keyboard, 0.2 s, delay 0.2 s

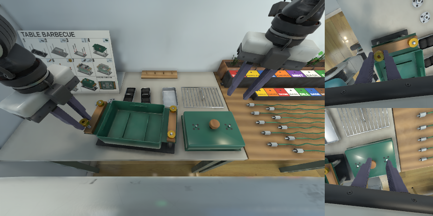R 249 281 257, 0 100 0, 93 0 -36, 38. L -255 328 177, 0 100 0, 26 0 96, 25. Base. Head 0 55. Camera 1294, 0 82 57, 100 0 0

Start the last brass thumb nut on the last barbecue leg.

L> f5 x25
